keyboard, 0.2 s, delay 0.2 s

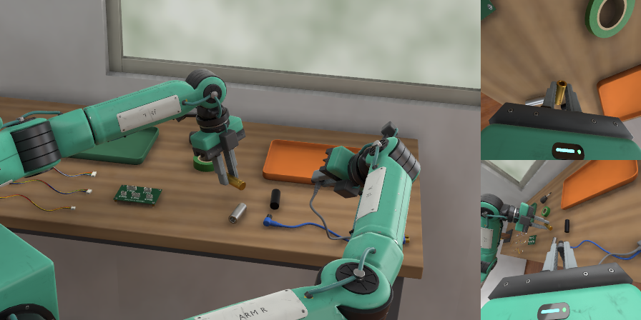R 180 773 1333, -47 55 69, 82 57 10, 13. L -2 870 1500, 24 97 -4, 70 -15 70, 19. Camera 1736, 1 48 87, 100 -3 0

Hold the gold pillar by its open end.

R> d1 f1 k3 e4 j2 x13 L> d11 r6 s6 i7 e9 x19
